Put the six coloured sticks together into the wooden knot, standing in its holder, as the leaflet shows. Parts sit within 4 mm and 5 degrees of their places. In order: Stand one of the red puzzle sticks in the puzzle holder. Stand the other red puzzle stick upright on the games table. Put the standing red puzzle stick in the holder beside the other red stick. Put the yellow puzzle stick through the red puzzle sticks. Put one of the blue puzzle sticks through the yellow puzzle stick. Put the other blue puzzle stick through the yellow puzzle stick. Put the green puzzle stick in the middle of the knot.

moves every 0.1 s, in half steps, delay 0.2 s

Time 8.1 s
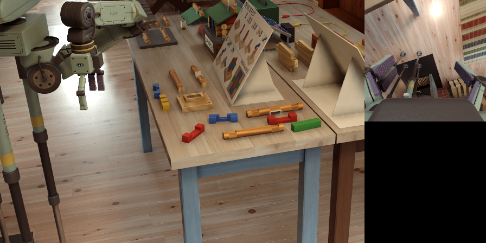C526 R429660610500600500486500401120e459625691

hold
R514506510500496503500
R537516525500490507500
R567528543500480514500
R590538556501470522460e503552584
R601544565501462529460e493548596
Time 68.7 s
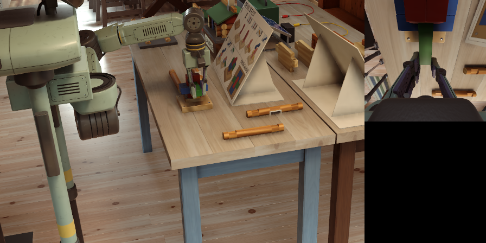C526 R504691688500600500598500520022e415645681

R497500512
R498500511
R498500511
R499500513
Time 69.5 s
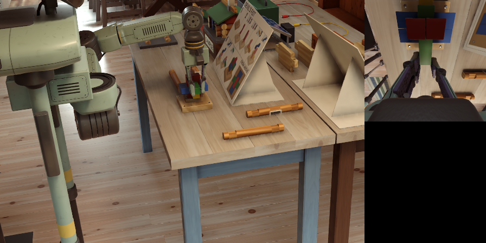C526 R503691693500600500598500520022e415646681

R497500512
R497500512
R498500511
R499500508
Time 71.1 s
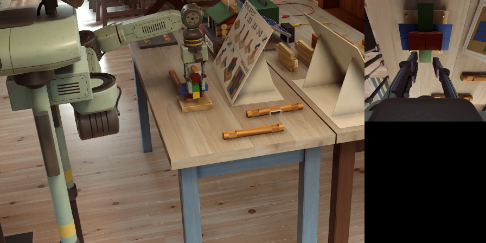C526 R502688695500600500598500521033e415644680

R501416492
R500402497
R500410500
R500434500
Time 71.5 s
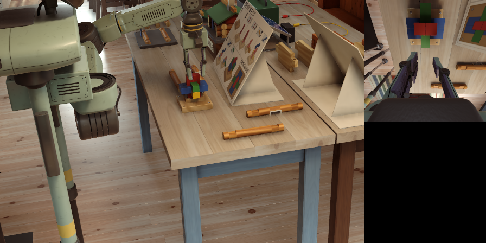C526 R503671693500600500598500520033e418636678

R500468500
R500488500
hold
hold
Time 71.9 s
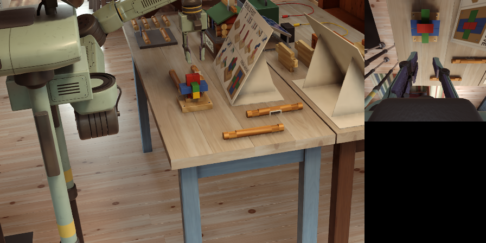C526 R503662693500600500598500520033e419632677

hold
hold
hold
hold
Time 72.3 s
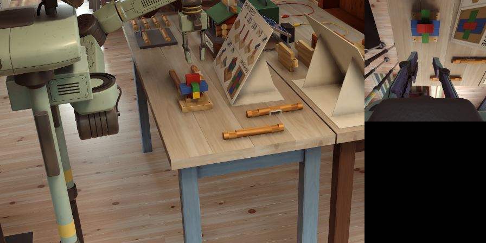C526 R503662693500600500598500520033e419632677

hold
hold
hold
hold
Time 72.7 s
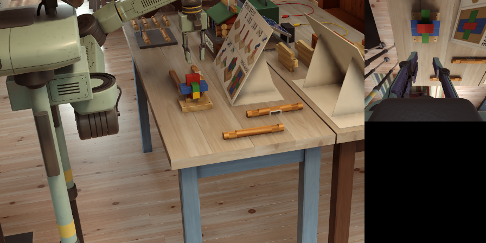C526 R503662693500600500598500520033e419632677

done
